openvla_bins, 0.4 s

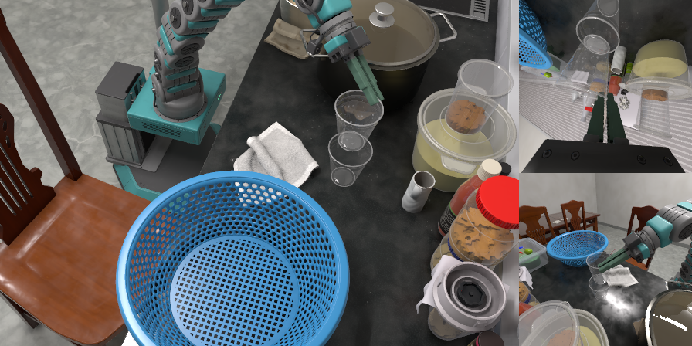R 228 -149 1040, 47 88 4, 75 -42 51, 4. Camera 1778, 2 -58 -81

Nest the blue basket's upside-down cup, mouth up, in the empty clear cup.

130 132 128 125 122 126 19
